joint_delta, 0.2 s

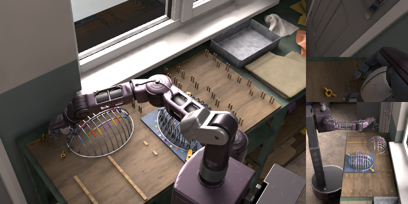R joints 89 19 -101 68 77 -45 28, 639 -5 129, -1 -1 -100, 87 49 -1, 17, tips 13 18 104, 13 60 105, 5 36 62, -8 34 56, -18 33 50. Torso joints 710. Base. Camera -122 525 1269, 38 -57 -73, -81 -59 3

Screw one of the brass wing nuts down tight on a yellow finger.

R437473498439472553481499t500500500i500500500m500500500r500500500l500500499 B500500500
